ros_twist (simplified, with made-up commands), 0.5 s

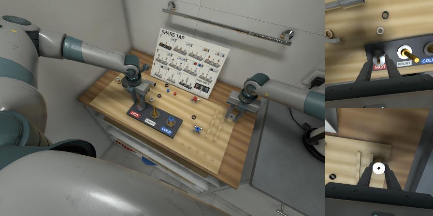R 634 -145 48, 0 0 -100, -10 -100 0, 38. L 498 339 77, 0 0 -100, -10 -99 0, 40. Base. Head 24 56. Camera 121 30 738, 50 23 -83, 41 -91 0

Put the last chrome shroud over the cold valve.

right_twist: {linear: {x: -0.011, y: 0.022, z: 0.048}, angular: {x: 0.00, y: 0.00, z: 0.00}}
right_gripper: {position: 0.025}
left_twist: {linear: {x: 0.005, y: -0.003, z: 0.055}, angular: {x: 0.00, y: 0.00, z: 0.00}}
left_gripper: {position: 0.053}
cmd_vel: {linear: {x: 0.000, y: 0.000}, angular: {z: 0.000}}
head: {pan: 0.00, tilt: 0.00}
